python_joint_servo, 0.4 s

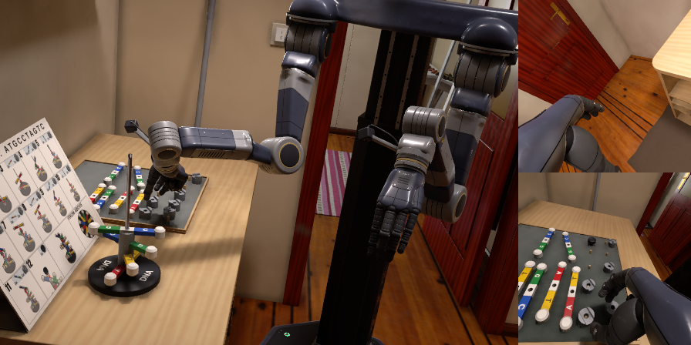R joints -3 33 42 71 -62 -112 140, 350 -464 838, 0 -38 -93, -100 0 0, 39, tips 15 20 124, 24 74 125, 7 74 125, -10 41 66, -21 39 60. L joints -9 18 -5 114 -7 -96 12, 472 126 951, 0 0 -100, -100 0 0, 96, tips 15 12 123, 21 -106 124, 4 -106 125, -13 -107 122, -28 -104 102. Torso joints 615. Base. Camera 1460 254 1417, -87 -35 -35, -41 90 12
right.servo_j([-0.052, 0.567, 0.736, 1.244, -1.077, -1.959, 2.450])
right.gripper.move(0.039)
right.move_thumb(0.015, 0.020, 0.124)
right.move_index(0.024, 0.074, 0.125)
right.move_middle(0.007, 0.074, 0.125)
right.move_ring(-0.010, 0.041, 0.066)
right.move_little(-0.021, 0.039, 0.060)
left.servo_j([-0.163, 0.318, -0.093, 1.983, -0.128, -1.670, 0.207])
left.gripper.move(0.096)
left.move_thumb(0.015, 0.012, 0.123)
left.move_index(0.021, -0.106, 0.124)
left.move_middle(0.004, -0.106, 0.125)
left.move_ring(-0.013, -0.107, 0.122)
left.move_little(-0.028, -0.104, 0.102)
torso.move(0.615)
base.move(0.000, 0.000, 0.000)

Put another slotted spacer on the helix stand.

right.servo_j([-0.048, 0.589, 0.813, 1.170, -1.112, -1.869, 2.469])
right.gripper.move(0.040)
right.move_little(-0.022, 0.039, 0.059)
left.servo_j([-0.163, 0.317, -0.093, 1.982, -0.128, -1.668, 0.207])
